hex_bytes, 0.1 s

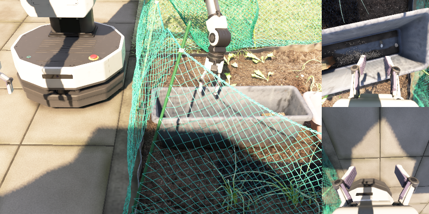R -573 714 1077, 0 100 0, -100 0 1, 96. L 200 826 1275, -14 97 -18, -97 -10 21, 50. Camera 1081, 0 58 81, 100 -1 0

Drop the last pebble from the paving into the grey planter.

80080080080080080000085581D7767DC7E87F67B2
